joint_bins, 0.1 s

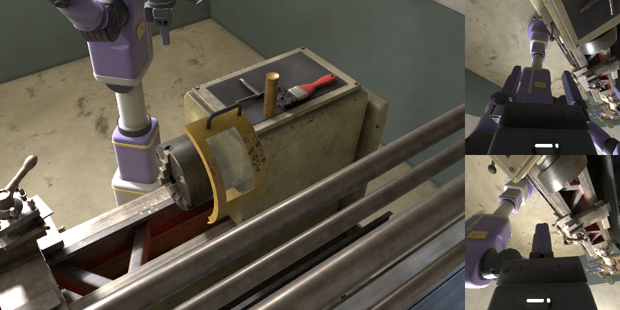R joints 7 135 14 105 -41 95 8, 241 -270 1489, 0 0 -100, 22 -98 0, 0. L joints 149 -8 -135 43 -17 108 -143, 329 -9 1557, 0 0 -100, 0 -100 0, 68. Torso joints 669. Camera 585 -1279 2093, -13 72 -68, 98 18 1

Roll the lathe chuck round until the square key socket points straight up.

129 126 128 130 127 128 169 1 128 129 128 130 128 126 128 255 129
